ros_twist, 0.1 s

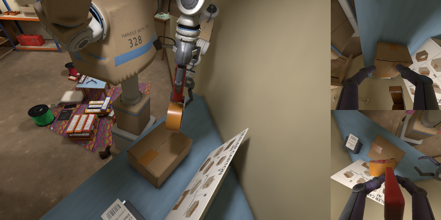R 339 -209 458, -1 -6 -100, -19 98 -5, 15, tips 0 -7 145, 0 25 145. L 311 -12 211, -2 -58 -81, 100 -4 0, 46, tips 0 32 146, 0 -31 146. Base. Camera 434 -598 741, -23 68 -70, 92 38 7

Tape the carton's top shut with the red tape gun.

right_twist: {linear: {x: 0.032, y: 0.042, z: -0.012}, angular: {x: 0.03, y: -0.03, z: 0.80}}
right_gripper: {position: 0.000}
right_thumb: {thumb_x: 0.000, thumb_y: 0.000, thumb_z: 0.000}
right_index: {index_x: 0.000, index_y: 0.000, index_z: 0.000}
left_twist: {linear: {x: -0.031, y: -0.061, z: -0.010}, angular: {x: -0.14, y: -0.01, z: 0.37}}
left_gripper: {position: 0.025}
left_thumb: {thumb_x: 0.000, thumb_y: -0.042, thumb_z: 0.000}
left_index: {index_x: 0.000, index_y: 0.045, index_z: 0.000}
cmd_vel: {linear: {x: 0.000, y: -0.001}, angular: {z: -0.01}}
